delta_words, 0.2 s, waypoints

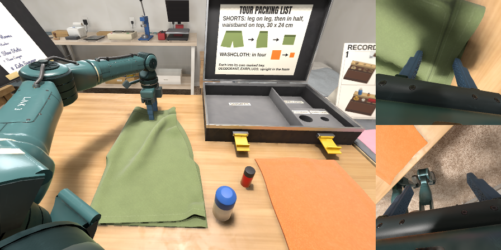R 437 222 15, -1 100 0, 86 1 -50, 108. L -147 389 584, 0 100 -5, 4 5 100, 62. Base. Head 30 38. Camera 1188, 0 62 79, 100 0 0

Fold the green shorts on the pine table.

R right 0 L down 6 B500500500
